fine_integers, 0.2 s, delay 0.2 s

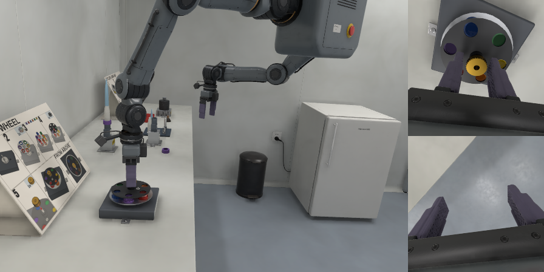R 515 25 164, 1 2 -100, 32 -95 -2, 94. L 180 639 93, 0 0 -100, 87 -49 0, 39. Base. Camera -610 1079 513, 70 -65 -29, -66 -75 7
51543,2475,16420,-30795,-4975,-253,9400,18011,63888,9257,27152,15798,-36,3948,0,0,0

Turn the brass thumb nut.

51541,2474,16422,-30794,-4975,-253,9400,17977,63845,9331,17675,25951,-24,3887,8,4,-2
